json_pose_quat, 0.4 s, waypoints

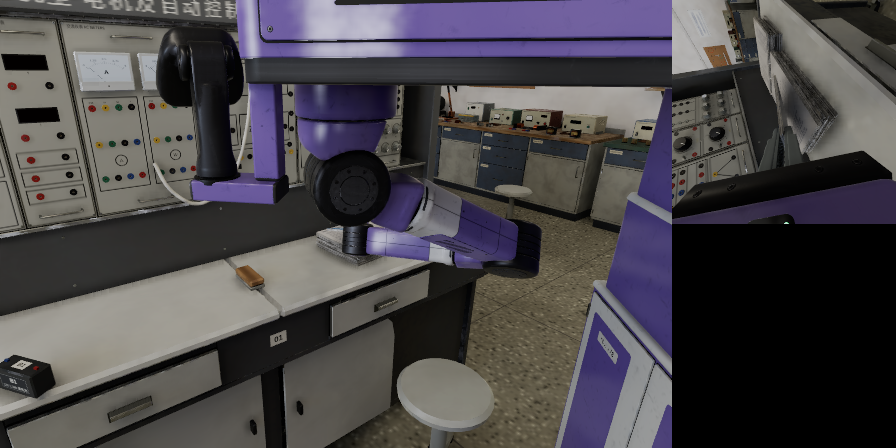R 333 -526 130, 6 -95 -30, -1 30 -95, 6. Camera 223 626 582, 15 -93 -35, -99 -16 0
{"arm": {"position": [0.333, -0.526, 0.130], "rotation": [0.022, -0.024, 0.807, -0.589], "gripper": 0.006}}

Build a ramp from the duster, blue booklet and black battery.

{"arm": {"position": [0.452, -0.455, 0.150], "rotation": [0.004, 0.057, 0.798, -0.600], "gripper": 0.000}}
